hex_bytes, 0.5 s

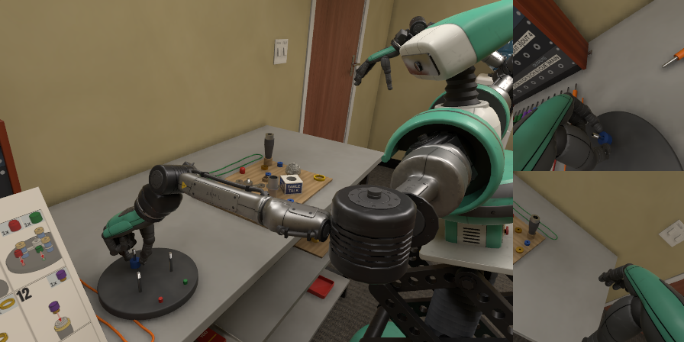R 421 196 1252, 0 100 0, -82 0 57, 96, tips 15 -12 123, 21 106 124, 4 106 125, -13 107 122, -28 104 102. L -226 450 575, 0 100 0, 97 0 -24, 10, tips 15 -29 124, 16 -63 125, 7 -45 63, -10 -43 56, -22 -41 51. Base. Camera 496, 2 40 92, 100 -4 0

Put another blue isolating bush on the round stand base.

800800800800800800000800800800800800800800800800800800800800800800B479A468380A80EA40B9F7FF8788007F477B7FF7F480488180381E866805815855800800800
